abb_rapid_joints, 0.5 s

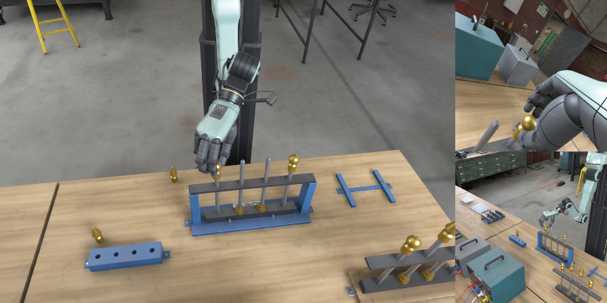R joints -16 11 130 -29 -94 28, 602 52 268, 28 -5 -96, 86 -42 28, 34, tips 19 30 148, 31 82 150, 8 83 150, -13 48 79. Torso joints 749. Camera 1143 149 881, -69 -9 -72, -13 99 1
MoveAbsJ [-16.0,10.7,130.4,-29.3,-93.9,27.7], vmax, fine, tool0;
g_MoveTo 34.0;
Set_thumb [19.3,29.6,148.4];
Set_index [30.9,82.4,149.7];
Set_middle [7.8,82.9,150.2];
Set_ring [-13.4,48.1,79.2];
Set_torso [748.7];

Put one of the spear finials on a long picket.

MoveAbsJ [-8.3,7.8,132.2,-25.0,-90.8,32.8], vmax, fine, tool0;
g_MoveTo 35.4;
Set_thumb [19.4,29.3,148.4];
Set_index [30.9,83.4,149.7];
Set_middle [7.8,83.6,150.1];
